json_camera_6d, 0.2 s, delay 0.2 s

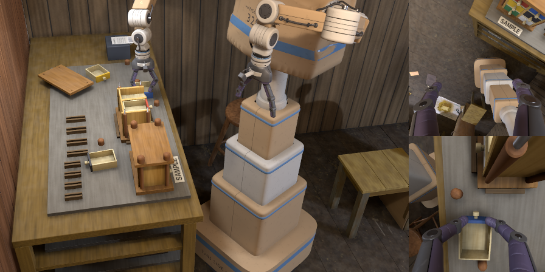R -253 -196 2107, -2 87 50, -98 8 -18, 30, tips 0 -24 146, 0 23 146. L 163 -105 1597, -4 79 61, -69 -47 56, 126, tips 0 75 146, 0 -74 147. Base. Camera 1205, 4 -79 -61
{"right": {"position": [-0.253, -0.196, 2.107], "rotation": [0.194, 0.492, -0.849, -0.981, 0.084, -0.176], "gripper": 0.030, "thumb": [0.000, -0.024, 0.146], "index": [0.000, 0.023, 0.146]}, "left": {"position": [0.163, -0.105, 1.597], "rotation": [-0.725, 0.396, -0.564, -0.687, -0.467, 0.557], "gripper": 0.126, "thumb": [0.000, 0.075, 0.146], "index": [0.000, -0.074, 0.147]}, "base": [0.000, 0.000, 0.000]}

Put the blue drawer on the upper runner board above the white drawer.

{"right": {"position": [-0.252, -0.195, 2.105], "rotation": [0.195, 0.492, -0.849, -0.981, 0.084, -0.177], "gripper": 0.030, "thumb": [0.000, -0.024, 0.146], "index": [0.000, 0.023, 0.146]}, "left": {"position": [0.163, -0.105, 1.597], "rotation": [-0.725, 0.395, -0.564, -0.687, -0.467, 0.557], "gripper": 0.126, "thumb": [0.000, 0.075, 0.146], "index": [0.000, -0.074, 0.147]}, "base": [0.000, 0.000, 0.000]}
